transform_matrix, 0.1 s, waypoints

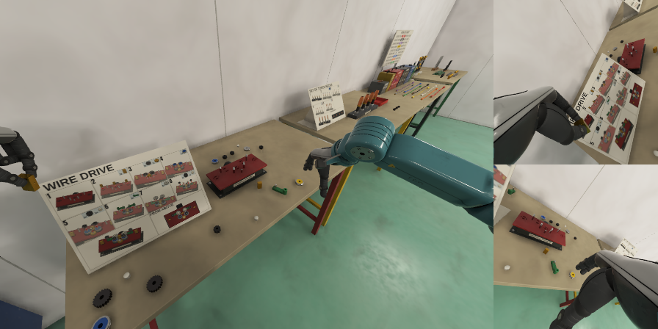R 504 -260 237, 0 0 -100, 100 0 0, 96, tips 15 -12 123, 21 106 124, 4 106 125. L 438 400 369, 0 0 -100, -100 0 0, 0, tips 15 -35 124, 16 -57 125, 7 -45 63. Base. Camera 131 -10 600, 79 -9 -61, -11 -99 0
right matrix: 0.000 1.000 -0.002 0.504 1.000 0.000 0.000 -0.260 0.000 -0.002 -1.000 0.237; gripper: 0.096; thumb: 0.015 -0.012 0.123; index: 0.021 0.106 0.124; middle: 0.004 0.106 0.125
left matrix: 0.001 -1.000 0.004 0.438 -1.000 -0.001 0.002 0.400 -0.002 -0.004 -1.000 0.369; gripper: 0.000; thumb: 0.015 -0.035 0.124; index: 0.016 -0.057 0.125; middle: 0.007 -0.045 0.063
base: 0.000 0.000 0.000

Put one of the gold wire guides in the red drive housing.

right matrix: 0.000 1.000 0.000 0.503 1.000 0.000 0.000 -0.259 0.000 0.000 -1.000 0.237
left matrix: 0.014 -1.000 0.002 0.439 -1.000 -0.014 -0.002 0.401 0.002 -0.002 -1.000 0.369; thumb: 0.016 -0.048 0.120; index: 0.018 -0.043 0.121
base: 0.053 -0.075 0.148
